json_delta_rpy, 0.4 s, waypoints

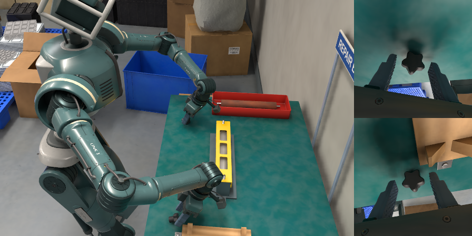R 392 -296 833, -43 -1 -90, 3 -100 0, 52. L 389 246 831, -34 20 -92, -51 -86 0, 52. Base. Camera 450 -1125 1827, -7 81 -59, 100 8 0

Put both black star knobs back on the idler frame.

{"right": {"position": {"x": -6.0, "y": -0.8, "z": -12.6}, "rotation": {"roll": 0.0, "pitch": -0.1, "yaw": 0.0}}, "left": {"position": {"x": -4.4, "y": 1.9, "z": -11.5}, "rotation": {"roll": 0.0, "pitch": -0.1, "yaw": 0.0}}, "base": {"forward": 0.0, "left": -0.1, "turn_left": 0.0}}
